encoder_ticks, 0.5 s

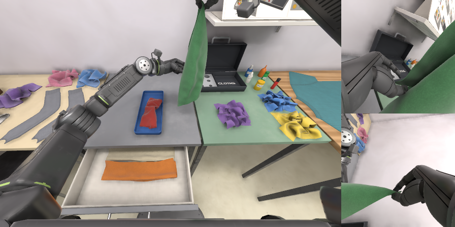R joints 112 42 -74 96 79 -53 -14, 596 -92 1212, 74 1 -67, 30 89 35, 0, tips 12 34 103, 15 45 104, 5 38 52, -9 36 47, -18 35 43. L joints 68 19 -57 72 99 -37 42, 636 -77 989, -22 -93 -31, -97 23 0, 15, tips 12 -20 105, 13 -58 105, 5 -36 62, -8 -34 56, -18 -33 50. Torso joints 602. Base. Head 0 49. Camera 132 0 1269, 66 0 -75, 0 -100 0
3317,2528,1211,3143,2950,1443,1888,0,12,34,103,15,45,104,5,38,52,-9,36,47,-18,35,43,2825,2265,1398,2869,3170,1627,2530,15,12,-20,105,13,-58,105,5,-36,62,-8,-34,56,-18,-33,50,602,0,0,2048,2048,2603

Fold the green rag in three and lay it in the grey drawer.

3317,2528,1211,3143,2950,1443,1888,0,14,46,99,16,34,99,5,38,52,-9,36,47,-18,34,43,2825,2267,1397,2872,3169,1627,2532,13,13,-23,104,13,-56,105,5,-36,62,-8,-34,56,-18,-33,50,602,0,0,2048,2048,2603
